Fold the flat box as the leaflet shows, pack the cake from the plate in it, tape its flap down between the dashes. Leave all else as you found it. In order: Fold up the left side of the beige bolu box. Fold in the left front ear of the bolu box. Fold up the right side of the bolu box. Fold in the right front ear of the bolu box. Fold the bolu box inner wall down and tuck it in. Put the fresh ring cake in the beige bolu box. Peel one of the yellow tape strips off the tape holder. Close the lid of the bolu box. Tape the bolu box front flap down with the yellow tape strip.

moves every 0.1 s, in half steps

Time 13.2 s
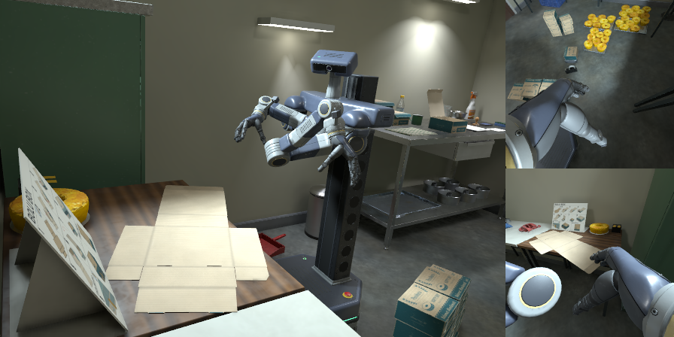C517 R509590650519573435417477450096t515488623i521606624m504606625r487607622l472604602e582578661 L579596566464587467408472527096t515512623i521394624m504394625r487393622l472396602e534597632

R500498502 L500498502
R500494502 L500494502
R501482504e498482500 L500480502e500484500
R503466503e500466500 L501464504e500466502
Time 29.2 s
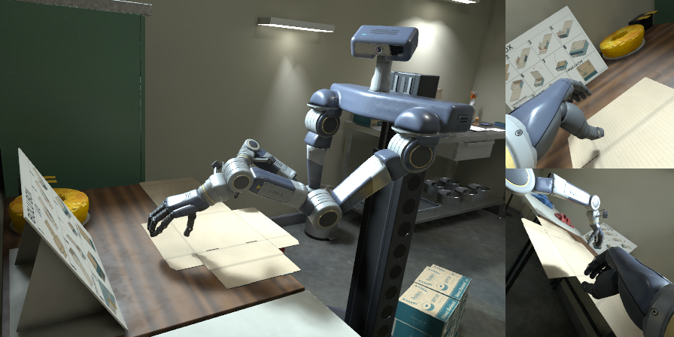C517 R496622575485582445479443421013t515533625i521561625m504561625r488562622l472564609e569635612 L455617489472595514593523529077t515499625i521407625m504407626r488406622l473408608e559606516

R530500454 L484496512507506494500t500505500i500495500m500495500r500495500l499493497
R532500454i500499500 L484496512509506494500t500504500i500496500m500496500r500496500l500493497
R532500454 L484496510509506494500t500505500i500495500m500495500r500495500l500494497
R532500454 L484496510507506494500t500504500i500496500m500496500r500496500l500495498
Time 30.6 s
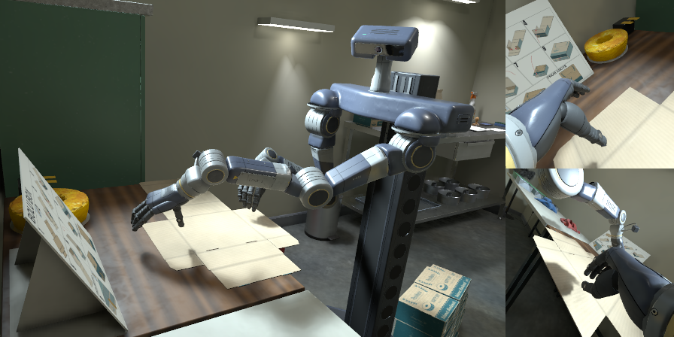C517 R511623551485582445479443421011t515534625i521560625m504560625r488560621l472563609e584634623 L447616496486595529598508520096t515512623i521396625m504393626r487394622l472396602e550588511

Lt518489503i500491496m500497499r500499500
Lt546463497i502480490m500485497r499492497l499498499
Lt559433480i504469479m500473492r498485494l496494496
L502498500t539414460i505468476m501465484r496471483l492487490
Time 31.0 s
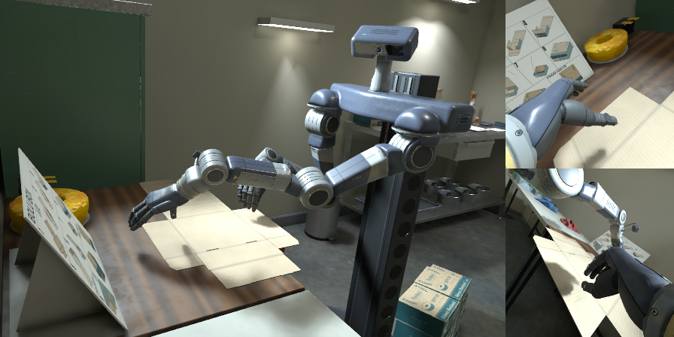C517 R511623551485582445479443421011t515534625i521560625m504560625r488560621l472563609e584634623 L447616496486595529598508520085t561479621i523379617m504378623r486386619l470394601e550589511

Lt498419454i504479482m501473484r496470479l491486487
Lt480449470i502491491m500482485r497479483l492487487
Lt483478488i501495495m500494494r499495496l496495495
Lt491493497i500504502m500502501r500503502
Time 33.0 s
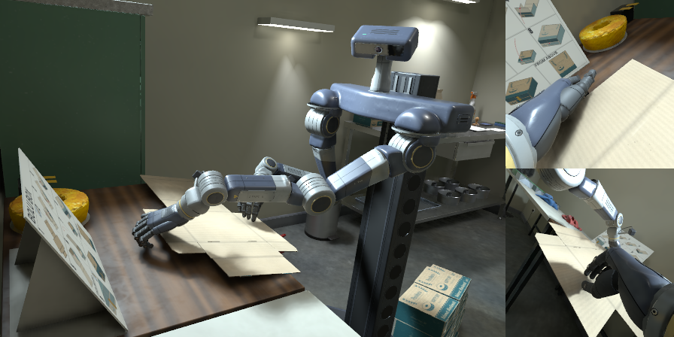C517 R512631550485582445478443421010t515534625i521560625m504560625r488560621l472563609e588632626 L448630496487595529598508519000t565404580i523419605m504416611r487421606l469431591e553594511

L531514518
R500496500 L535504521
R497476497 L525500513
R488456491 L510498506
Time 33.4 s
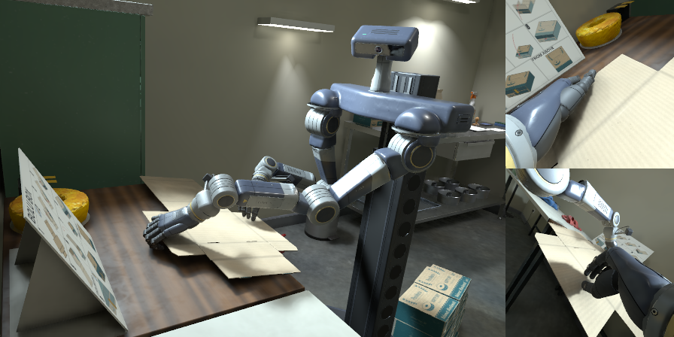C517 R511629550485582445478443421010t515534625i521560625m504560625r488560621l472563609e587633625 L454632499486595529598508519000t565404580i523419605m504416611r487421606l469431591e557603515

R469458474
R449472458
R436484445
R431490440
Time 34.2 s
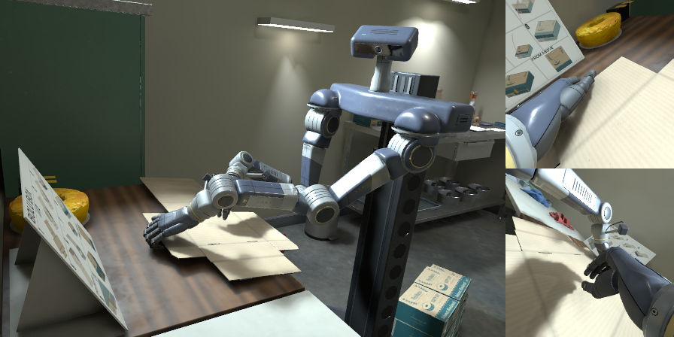C517 R488623531485582445478443421011t515534625i521560625m504560625r488560621l472563609e560634606 L454632499487595529598508519000t565404580i523419605m504416611r487421606l469431591e557602515

R490528492
R498530498 L504496501
R500522500 L515482501
R502514500 L525464502
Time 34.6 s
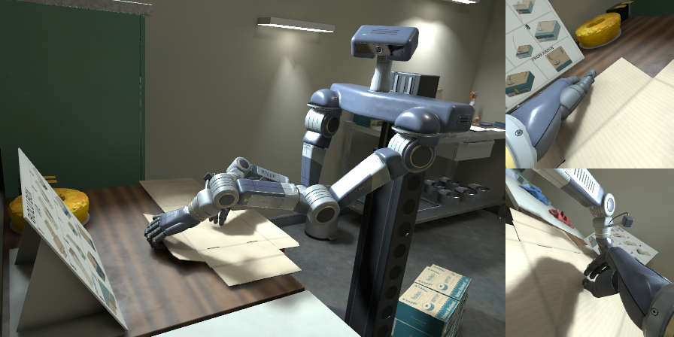C517 R486628530485582444478442421005t516540623i521560625m504560625r488560621l472563609e561634606 L455631499487595529598508519000t565404580i523418605m504416611r487421606l469431591e558603515

Rt498493502 L533460509i500501499e508514519
Rt498491502 L538462514i500502499
R502508500t497490502 L541468519
Rt497488502 L544472521i500503499
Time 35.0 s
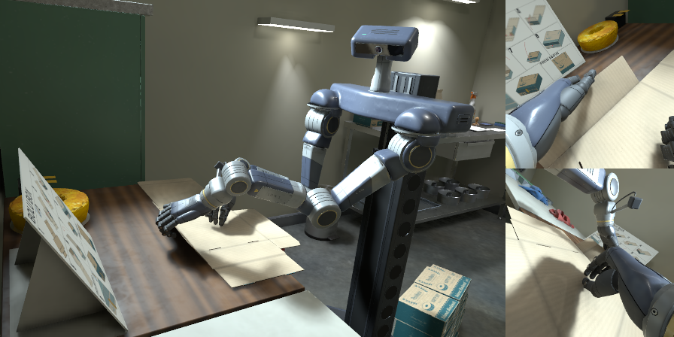C517 R486628530485582444478442421005t517540623i521560625m504560625r488560621l472563609e561634606 L462623502486595529598508519000t565404580i523418605m504416611r487421606l469431591e560607519

Rt496488503 L546480522
Rt496487503 L548486522i500504499
Rt496486503 L549496524
Rt496486503 L548504522
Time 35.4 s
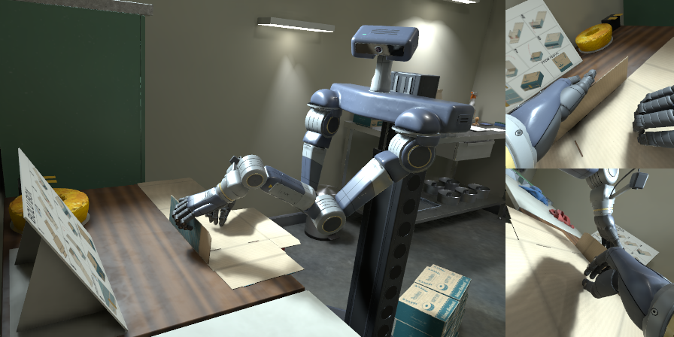C517 R487628529485582444478442421006t516538623i521560625m504560625r488560621l472563609e561634606 L472620506486595529598508519000t565404580i523419605m504416611r487421606l469431591e566613523

Rt496485503 L548514522
Rt496485503 L546522520
Rt496484503 L541530519
Rt495483503 L534530513i499502500
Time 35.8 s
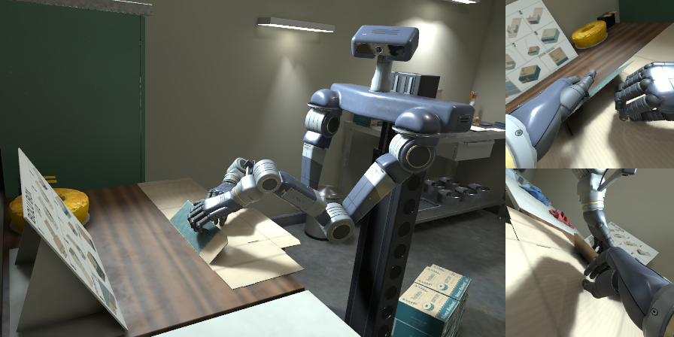C517 R487628529485582444478442421007t516537623i521560625m504560625r488560621l472563609e561634606 L482624511486595529598508519000t565404580i523421604m504415611r487421606l469431591e574620525

L517502494i500499500r500501500
Rt495483503 L505474476i500498501m500503500r500503500
Rt495483503 L496456464m500504500
Rt494482502 L491448461
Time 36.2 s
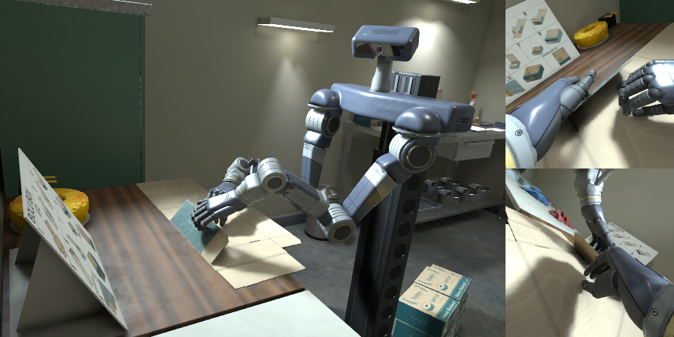C517 R487627529485582444478442421009t516536624i521560625m504560625r488560621l472563609e561634606 L483620507486595529598508519000t565404580i523419605m505416611r487422606l469431591e572619523

Rt494482502 L490450455502498502500m501500500
L490454449505496505500m500499500
L488460439508492506500
Rt493482502 L486464429510488510500
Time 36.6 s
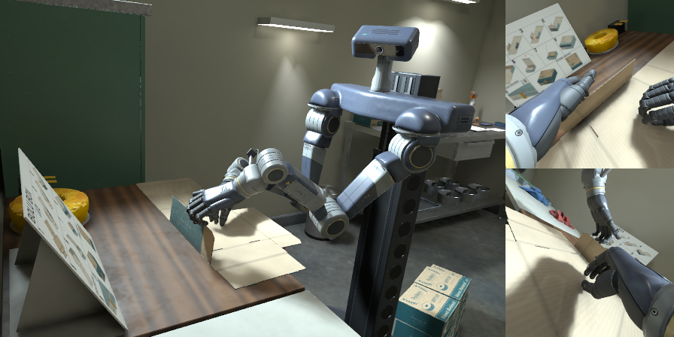C517 R487627529485582444478442421009t516535624i521560625m504560625r488560621l472563609e561634606 L481611496483593532597510523000t565404580i523420605m505416611r487422606l469431591e565613518

L481468418515486513500
Rt493481502 L481474408518484514500
Rt493481503 L480476404520482516500e479468464
L480476404521482518500
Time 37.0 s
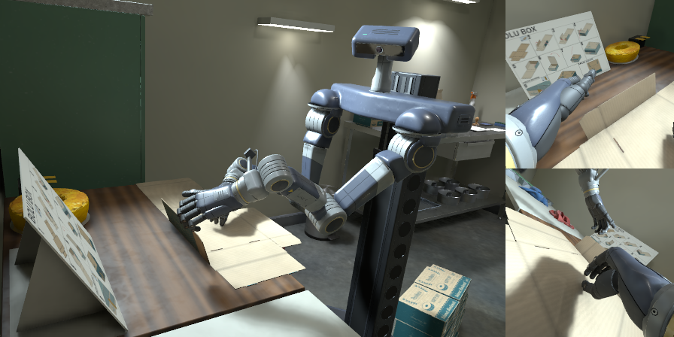C517 R487627529485581444478442421010t516535624i521560625m504560625r488560621l472563609e561634606 L476604476470586541592516535000t565404580i523420605m505416611r487422606l469431591e561606510

L479478406519482518500
Rt493481502 L480480412518484516500
L487486445510490510500
hold
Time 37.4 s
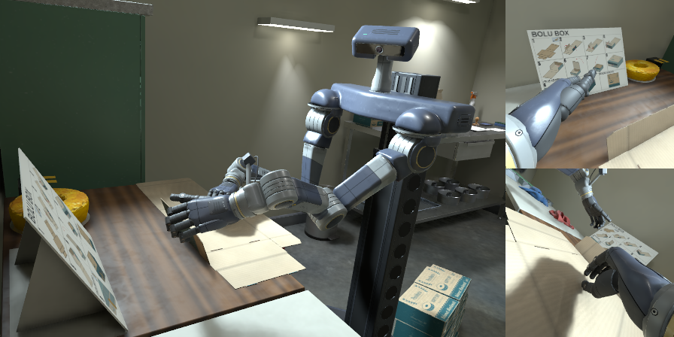C517 R487627529485582444478442421010t515535624i521560625m504560625r488560621l472563609e561634606 L472600459456576548586520547000t565404580i523420605m505416611r487422606l468431591e559600502

L500500502500498500500
hold
hold
Lt507509506i500497506m500499501r500499500
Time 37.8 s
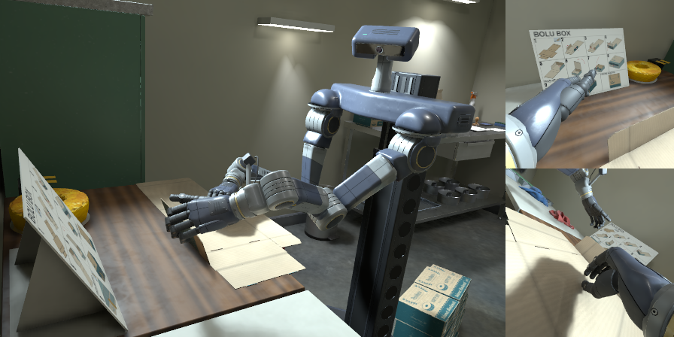C517 R487627529485582444478442421010t515535624i521560625m504560625r488560621l472563609e561634606 L472600459456576547586520548000t565404580i523419605m505416611r487422606l468431591e559600502

Lt511537525i499490516m500496505r500496505l500499503
Lt495568540i498480518m500487511r500487512l501490511
Lt457588538i498482512m500484511r501479514l502474513
Rt492481501 Lt446573521i499487503m500485508r501481510l503469507
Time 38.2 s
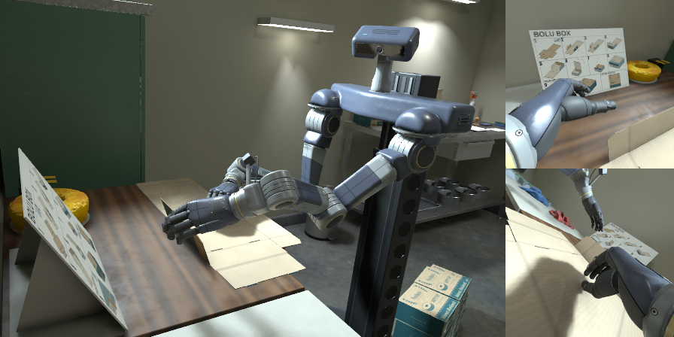C517 R487627529485582444478442421010t515535624i521560625m504560625r488560621l472563609e561634606 L472600459456576547586520547068t549482625i521397625m504400623r487404620l470411605e559600502

Lr501485504l502476499
Lt482520497m500495502r500493501l502491498
Lt490507498l501498499
Rt493482502 L496504501t493503499
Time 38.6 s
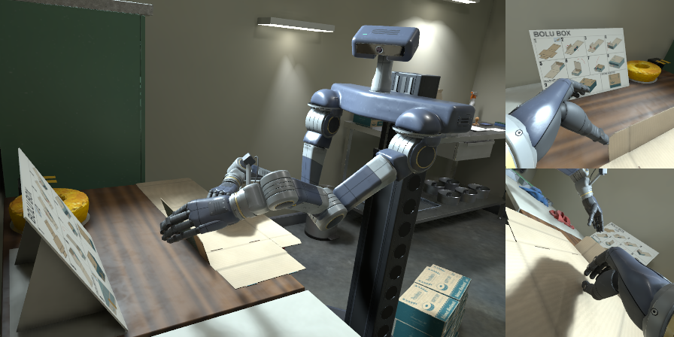C517 R487627529485582444478442421010t515534623i521560625m504560625r488560621l472563609e561634606 L472600459456576547586520547096t518512623i521395624m504393626r488393622l472396602e559600502

L485532495500498500500
L473562490500496500500
Rt493483503 L469576489500496500500
L470574493500494500500
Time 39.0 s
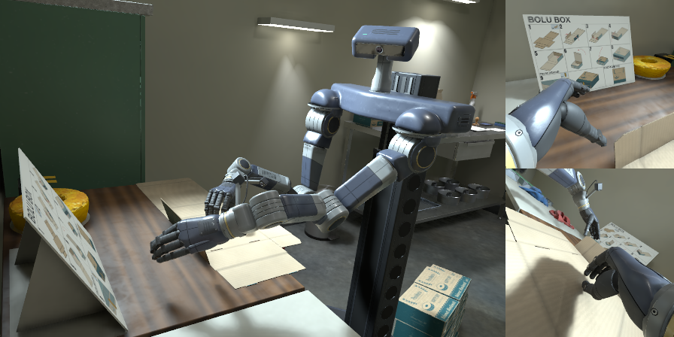C517 R487627529485582444478442421010t515534624i521560625m504560625r488560621l472563609e561634606 L466613457455576547585520549096t515512623i521395625m504393626r488393622l472396602e560601501

L475562508
L483550526
L492538539
L502530545
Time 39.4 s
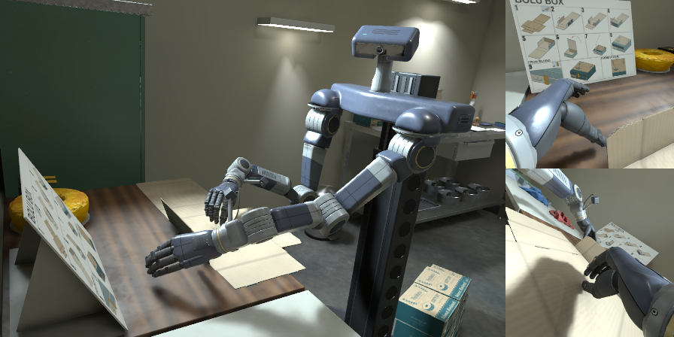C517 R487627529485582444478442421010t515535624i521560625m504560625r488560621l472563609e561634606 L463623462454576546584520551096t515512623i521395625m504393626r488393622l472396602e561605504

Rt493483502 L522512534
L540496524
L549488524
L546486532500500500500e522530534
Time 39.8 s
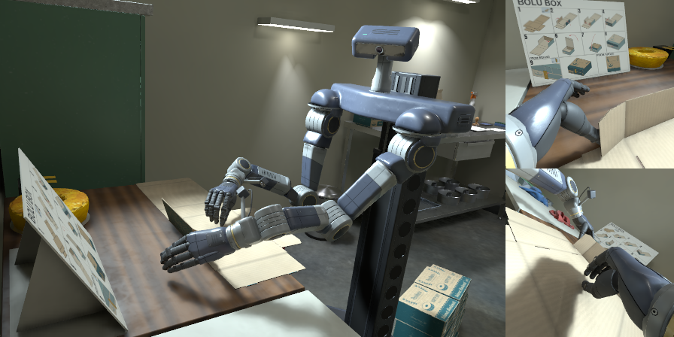C517 R487627529485582444478442421010t515535624i521560625m504560625r488560621l472563609e561634606 L471623468454576545584520551096t515511623i521395625m504393626r488393622l472396602e566612511

L537488545e521526538
L525490554
Rt494482502 L509492557
L493494559t501502500
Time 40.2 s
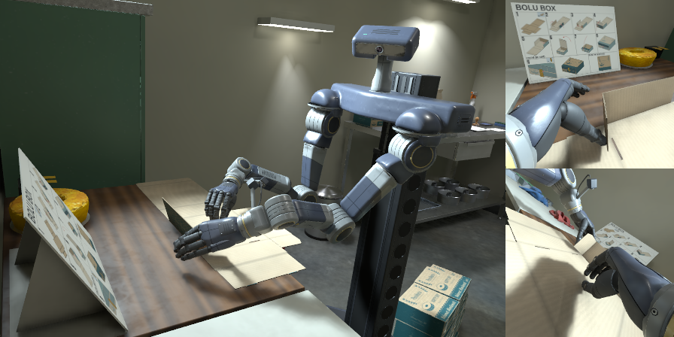C517 R487627529485582444478442421010t515535624i521560625m504560625r488560621l472563609e561634606 L476621479454576545583520551096t514511623i521395625m504393626r488393622l472396602e571618519

L478498554
L466500549
L455502537t502502500
L454504525
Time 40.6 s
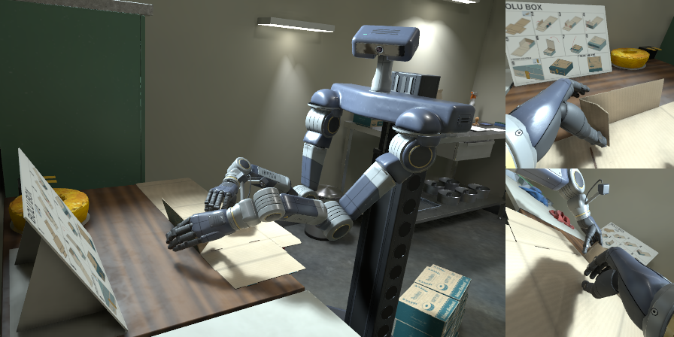C517 R487627529485582444478442421010t515535624i521560625m504560625r488560621l472563609e561634606 L468621489454576546584520551096t515514622i521395625m504393626r488393622l472396602e570617523

L489502505
L530498487
L554496475t500499501
L564500473
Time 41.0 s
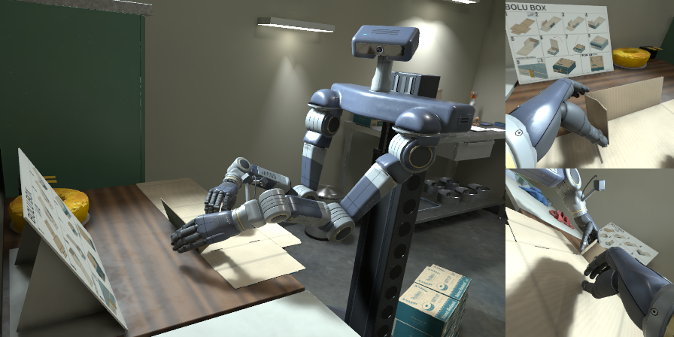C517 R487627529485582444478442421010t515535624i521560625m504560625r488560621l472563609e561634606 L474621486454576545583520551096t516513623i521395625m504393626r488393622l472396602e572619522

Rt493482501 L570502474t499499500
R497510505r500501500 L570502476498502500500
R493494506 L554490486493506504500
R487474507t494479502i500503500m500503500r500503500l500502500 L538478497487508507500
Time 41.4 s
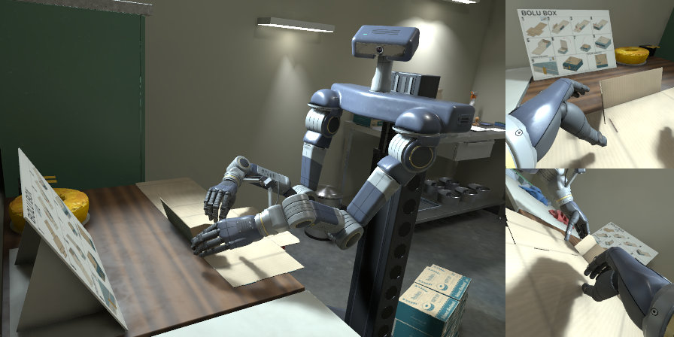C517 R486626529485582445478443421018t511526624i521560625m504560625r488561622l472563609e560634606 L487620481453577544584524548096t515512623i521395625m504393626r488393622l472396602e579624521

R473464506500498500500 L530470503483510508500
R460462503t501493500i500505500m500505500r500505500l500505500 L530468505483510508500e507504503
R453464501500496500500t505509499 L532468505484510510500
R452466499500498502500i500505500m500505500r500505500l500505500 L530470505484512510500
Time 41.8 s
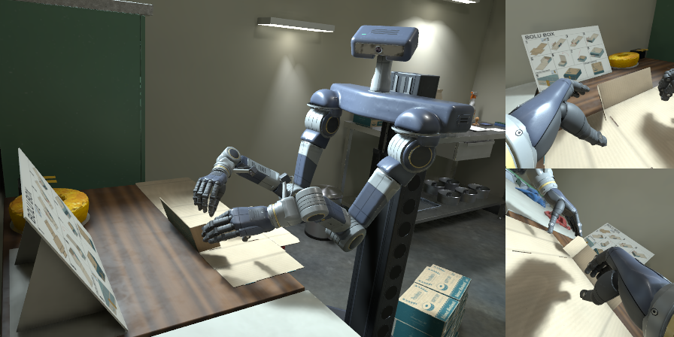C517 R477618530486582444480443421030t512519625i521565625m504565625r488566622l472568609e551630600 L493613482451579537585535538096t515512623i521395625m504393626r488393622l472396602e581625522

R452468497500504502500t504509499 L528472508484512510500
R455470494502510500500t502501500i500505500m500505500r500505500l500505500 L528472514483510508500
R457470489503520497500t501499500 L525472519483510508500
R459472483504526499500t500497500i500504500m500504500r500504500l500504500 L522472526486512509500
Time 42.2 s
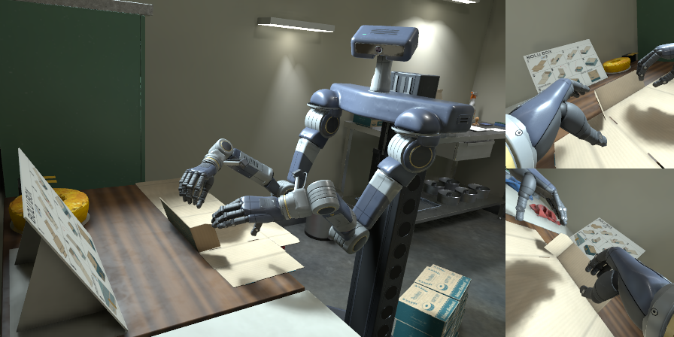C517 R466612528482583448471445422032t515523625i521570625m504570625r488571622l472573609e542626596 L499608485448580531585545526096t515512623i521395625m504393626r488393622l472396602e584627521

R460474478504530499500t500497500i500503500m500503500r500503500l500503500e491486471 L520474532486510509500
R462474476504534499500t500497500i500504500m500503500r500503500l500503500 L517474539484510510500
R462474476504536499500t500496500i500504500m500503500r500503500l500504500 L516474543483510508500
R463474474504538499500m500503500r500503500 L515474546483510508500
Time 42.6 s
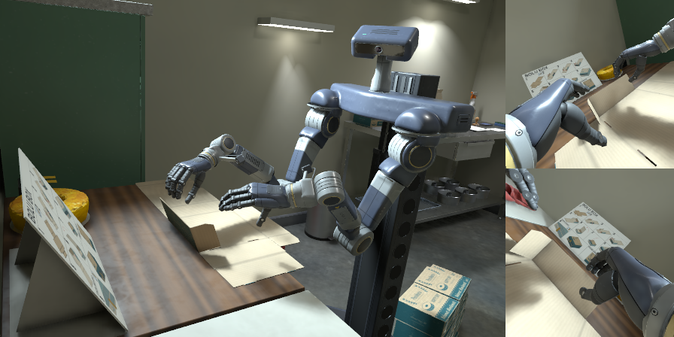C517 R457607523471585457451448430040t515519624i521575625m504574625r488575622l472577609e540623589 L502602493445580525584553514096t515512623i521395625m504393626r488393622l472396602e588629523

R461474474505538497500t500496500i500504500m500504500r500504500l501504500 L515476546484512510500
R466476477504534499500 L514478544486510509500
R480484486502520500500i500502500 L509486529491506506500
R495494495l500501500
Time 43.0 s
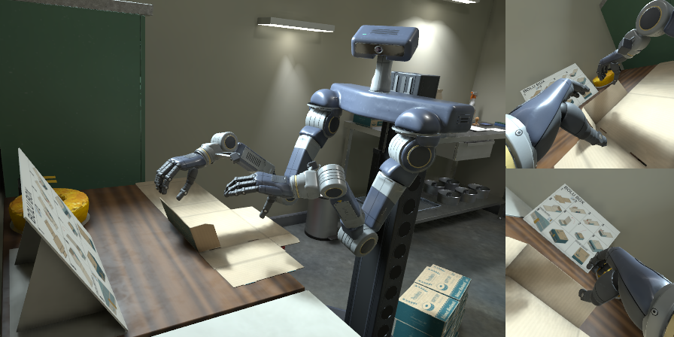C517 R451603519465587465438450440046t514517624i521578625m504578625r488578622l473580609e538618583 L504598500442579522581559504096t515512623i521395625m504393626r488393622l472396602e592630524

R498498502500502502500
hold
L502498500
hold
hold
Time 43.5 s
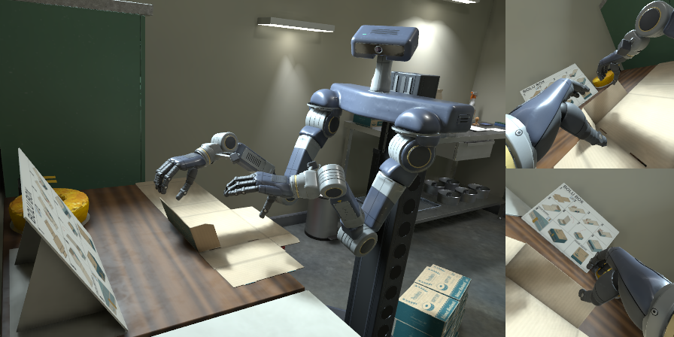C517 R450603519464586465438450440046t514516624i521578625m504578625r488578622l473580609e538618583 L504598500442579522581559504096t515512623i521395625m504393626r488393622l472396602e592630524

R502498502
R505498503
hold
R502498502
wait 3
Rt501494500i500505500m500505500r500505500l500505500
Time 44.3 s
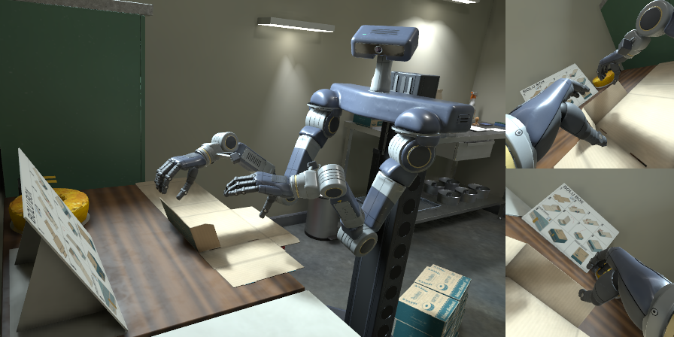C517 R451603519464587465438450440046t514516624i521578625m504578625r488578622l473580609e539619583 L504598500442579522581559504096t515512623i521395625m504393626r488393622l472396602e592630524

Rt501486500i500513500m500514500r500514500l500510499
Rt500479500i500521500m500521500r500520500l500515496
Rt500478499i500520500m500523500r500520500l500516494
Rt500484498l500512495
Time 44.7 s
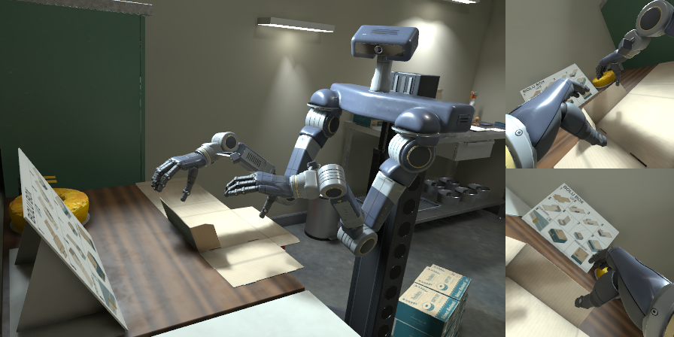C517 R451603519464586465438450440088t515495625i521599626m504599626r488598622l473596606e539619583 L504598500442579522581559504096t515512623i521395625m504393626r488393622l472396602e592630524

Ri500507499r500508500
Rr500504500l500503498
Rr500503500l500502499
hold
hold
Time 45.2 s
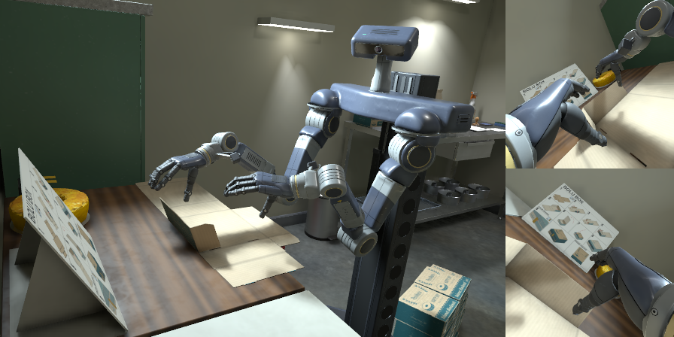C517 R451603519464586465438450440096t515488623i521604625m504606625r488607622l472604602e539619583 L504598500442579522581558504096t515512623i521395625m504393626r488393622l472396602e592630524

hold
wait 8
R502520502 L525508539491506504500
R500540502 L550518577482512510500
R503548503 L560520593476514514500
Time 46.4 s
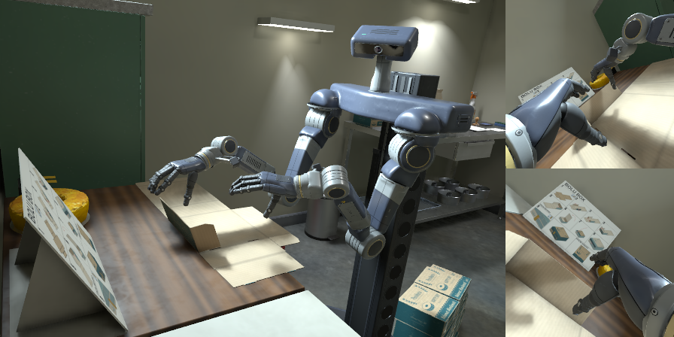C517 R451608519464587465438450440096t515488623i521604625m504606625r488607622l472604602e540620584 L509600507440578519579561497096t515512623i521395625m504393626r488393622l472396602e602633525

R503544503 L560520591476514514500
R500542502 L557522589478514511500
R500534502 L557522589478514511500
R500526502 L557524589478514511500
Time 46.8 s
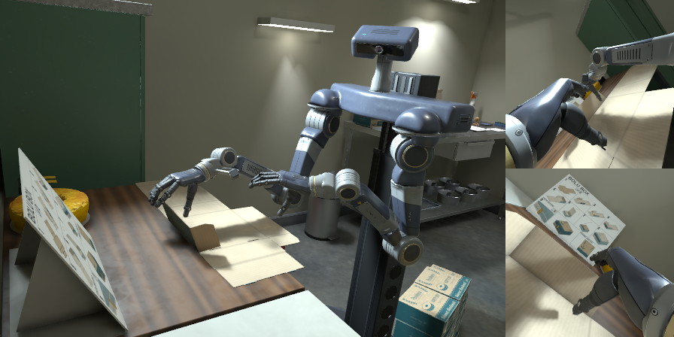C517 R451616520464587465438450440096t515488623i521604625m504606625r488607622l472604602e543623587 L521605527435575512572566478096t515512623i521395625m504393626r488393622l472396602e630634522

R500520502 L555524586480514511500
R502518502 L548532575482512510500
R502520502 L536542559486510509500
R500520500 L521558538491508506500e554470465
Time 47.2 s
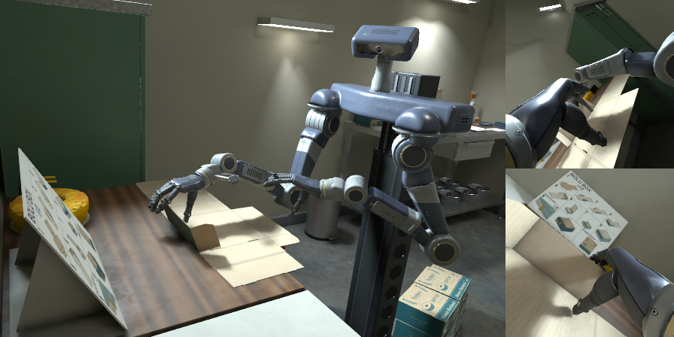C517 R451621520464587465438450440096t515488623i521604625m504606625r488607622l472604602e544624589 L531612542430571508564567463096t515512623i521395625m504393626r488393622l472396602e651627513

R500516500 L508570519495504503500e534478470
R502512502 L495572503e517488476
L484564493e499496478
R500512500 L474542485e481506480
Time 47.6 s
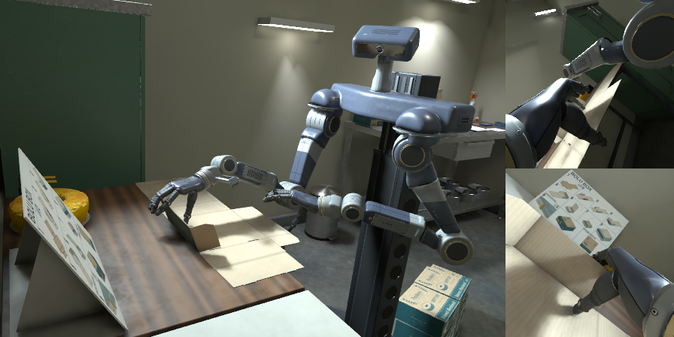C517 R451622520464586465438450440096t515488623i521604625m504606625r488607622l472604602e545625589 L531627544429570507562567460096t515512623i521395625m504393626r488393622l472396602e656624508

R500512500500498500500 L469514480e471514488
R502512500500492500500 L476480483500498500500
R505510497500484500500 L485454489500494500500
R507510496498480500500 L488440491505486495500
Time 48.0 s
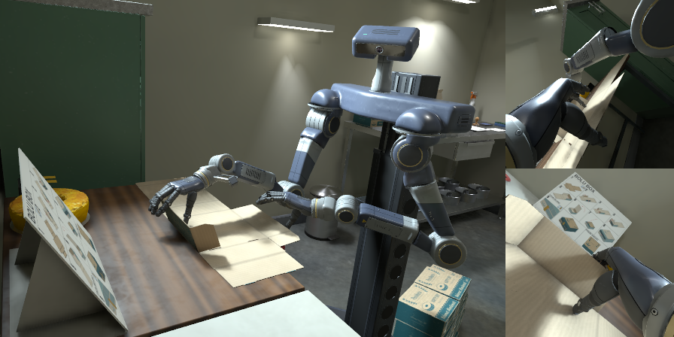C517 R451622519466587464441451436096t515489623i521604625m504606625r488607622l472604602e543624589 L526624540429570506563567461096t516514622i521395625m504393626r488393622l472396602e650627509

R506510499498480502500 L483440488510480490500
R506510499498480502500 L475444481513478487500t499498501
R505514497498480500500t500497499 L469450474517478486500t498497501
R507514496500478500500 L464458467519478485500t498495502
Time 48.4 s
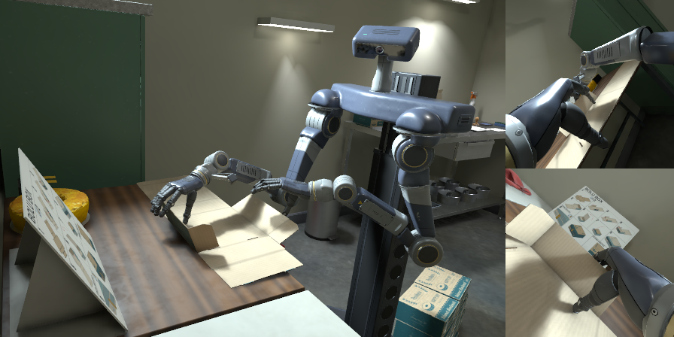C517 R453622518472587459451450429096t516490624i521604625m504606625r488607622l472604602e540623590 L521613536435576503574564479096t516516622i521395625m504393626r488393622l472396602e637633519

R507512496500478500500i501502499 L459466466520478487500t498494502
R509512496498478500500t499496498i501502499 L457474463518478488500
R510510498498480500500t498496498 L457480463518480488500t498495501
R510510498500480502500i501503499 L454488459520480489500
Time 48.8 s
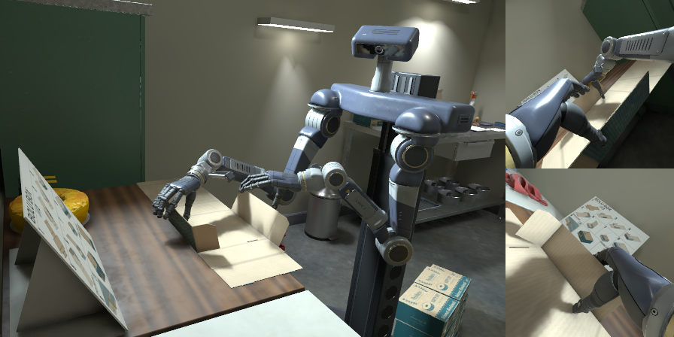C517 R454622517478587455462450422096t516489623i521603625m504606625r488607622l472604602e536621591 L512607528442582504582558500096t515512623i521395625m504393626r488393622l472396602e618635523

R508510498500478502500 L454494459521480491500t499497501
R510510498500478500500i500504498 L455504457521480491500
R510510500498480500500t500496499i500503499 L458512458521480491500
R508510500498480500500t499497499i500503499 L460522460523480493500
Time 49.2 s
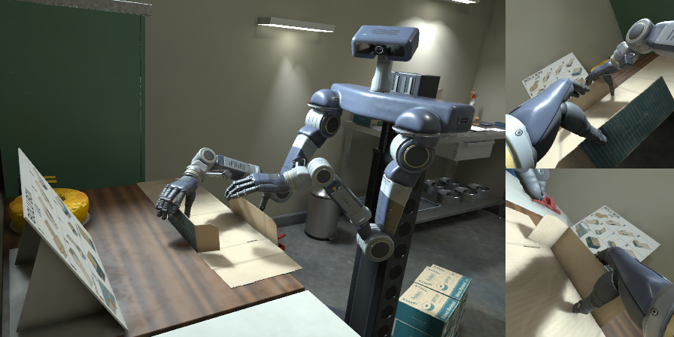C517 R456622517485587453473450417096t516490623i521605624m504606625r488607622l472604602e533619591 L502608519447585510584550522096t515511623i521395625m504393626r488393622l472396602e605634525

R510510500500478500500 L462530461521482495500
R510510498500478500500t498498499 L465538465519484496500
R508510498498480500500 L474538469516486496500
Rt498498499i500499500 L506512482513490501500t498499500
